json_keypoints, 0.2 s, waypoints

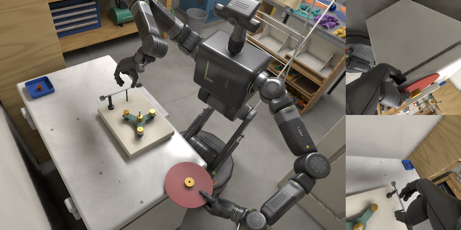R 437 -226 1069, 0 0 -100, 47 -88 0, 31, tips 15 24 125, 24 69 125, 6 70 126, -10 40 66, -22 39 59. L 491 254 856, 4 -97 24, -1 24 97, 10, tips 15 -35 124, 23 -59 125, 6 -60 125, -10 -43 56, -22 -41 51. Base. Camera 914 362 1756, -54 -38 -75, -67 74 10
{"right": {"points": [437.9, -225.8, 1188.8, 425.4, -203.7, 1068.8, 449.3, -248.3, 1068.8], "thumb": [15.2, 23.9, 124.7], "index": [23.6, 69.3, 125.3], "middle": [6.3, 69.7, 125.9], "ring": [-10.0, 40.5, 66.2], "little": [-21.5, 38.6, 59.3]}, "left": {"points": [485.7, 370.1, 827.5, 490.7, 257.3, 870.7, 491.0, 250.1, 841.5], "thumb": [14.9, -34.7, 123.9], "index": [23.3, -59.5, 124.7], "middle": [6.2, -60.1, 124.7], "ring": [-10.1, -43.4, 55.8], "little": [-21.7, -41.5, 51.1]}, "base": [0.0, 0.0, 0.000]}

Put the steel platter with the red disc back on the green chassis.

{"right": {"points": [434.4, -229.0, 1194.0, 413.3, -214.6, 1074.1, 454.4, -244.4, 1074.0], "thumb": [14.5, 23.7, 124.7], "index": [24.1, 69.2, 125.3], "middle": [6.4, 69.6, 125.9], "ring": [-10.0, 40.5, 66.3], "little": [-21.1, 38.6, 59.1]}, "left": {"points": [485.8, 369.3, 827.7, 490.8, 255.7, 867.4, 491.0, 250.7, 848.0], "thumb": [21.7, -80.8, 95.9], "index": [18.3, -29.4, 108.6], "middle": [4.5, -35.1, 109.7], "ring": [-10.2, -43.6, 55.6], "little": [-21.1, -40.7, 51.7]}}
